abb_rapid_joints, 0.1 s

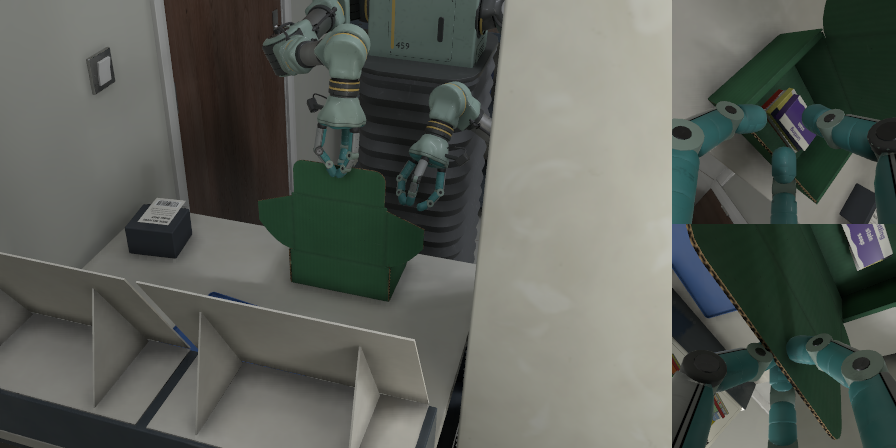R joints 85 5 -64 64 106 -126 -26, 646 -15 306, 26 1 -97, -52 85 -13, 1, tips 0 -8 146, 9 5 147, -6 2 146. L joints 36 26 -46 131 66 -127 -75, 494 101 172, 62 -16 -77, 78 6 62, 29, tips 0 23 147, 19 -11 146, -19 -11 146. Torso joints 490. Base. Camera 1935 469 1051, -79 -30 -54, -35 94 -1
T_ROB_R: MoveAbsJ [85.4,4.8,-64.4,64.4,106.1,-125.8,-25.5], vmax, fine, tool0;
T_ROB_R: g_MoveTo 0.6;
T_ROB_R: Set_thumb [0.0,-8.0,146.2];
T_ROB_R: Set_index [9.2,5.2,146.9];
T_ROB_R: Set_middle [-6.0,2.1,146.1];
T_ROB_L: MoveAbsJ [35.8,25.7,-46.0,131.3,66.0,-126.9,-75.2], vmax, fine, tool0;
T_ROB_L: g_MoveTo 28.5;
T_ROB_L: Set_thumb [0.0,22.6,146.5];
T_ROB_L: Set_index [19.2,-11.0,146.1];
T_ROB_L: Set_middle [-19.1,-11.0,146.1];
Set_torso [489.8];
Set_base [0.0,0.0,0.0];

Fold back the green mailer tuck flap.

T_ROB_R: MoveAbsJ [83.7,8.5,-66.2,76.6,102.6,-124.5,-18.6], vmax, fine, tool0;
T_ROB_R: g_MoveTo 0.0;
T_ROB_R: Set_thumb [0.0,2.1,140.7];
T_ROB_R: Set_index [-6.1,-3.3,137.4];
T_ROB_R: Set_middle [7.4,-4.5,136.9];
T_ROB_L: MoveAbsJ [35.8,25.7,-46.0,131.4,66.1,-127.0,-75.1], vmax, fine, tool0;
T_ROB_L: g_MoveTo 29.2;
T_ROB_L: Set_thumb [0.0,23.3,146.9];
T_ROB_L: Set_index [19.4,-11.1,146.2];
T_ROB_L: Set_middle [-19.4,-11.1,146.2];
